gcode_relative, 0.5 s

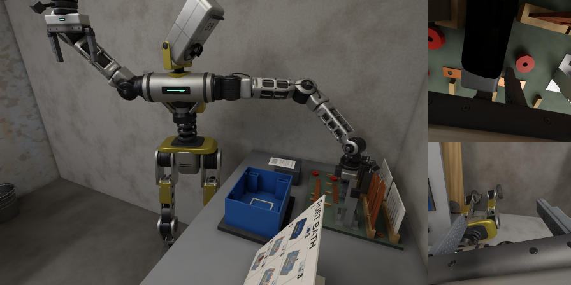R 313 -255 564, 0 0 -100, 0 -100 0, 110. L 202 683 32, 0 0 -100, 94 -33 0, 17. Base. Camera 1039 273 601, -91 -12 -39, -12 99 -2

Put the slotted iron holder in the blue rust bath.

T2 G91 G1 X0.1 Y0.1 Z-5.3 A0.0 B0.0 C0.0 S0.0
